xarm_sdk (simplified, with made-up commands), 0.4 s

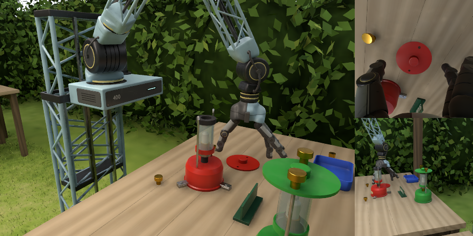R 624 106 55, -1 0 -100, 96 29 -1, 148, tips 0 -86 178, 30 122 159, 0 85 179, -30 125 157. Camera 876 -686 426, -53 79 -31, 83 56 0
arm.set_servo_cartesian([624.2, 105.5, 54.5, -179.6, -0.1, 106.9])
arm.set_gripper_position(824)
arm.move_thumb(0.0, -85.9, 177.6)
arm.move_index(30.3, 122.4, 159.1)
arm.move_middle(0.0, 85.1, 178.8)
arm.move_ring(-30.3, 124.6, 156.8)

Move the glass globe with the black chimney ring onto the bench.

arm.set_servo_cartesian([623.6, 104.0, 58.9, -179.6, -0.2, 106.9])
arm.set_gripper_position(850)
arm.move_thumb(0.0, -89.1, 176.0)
arm.move_index(30.3, 124.4, 157.1)
arm.move_middle(0.0, 87.3, 178.2)
arm.move_ring(-30.3, 125.6, 156.4)
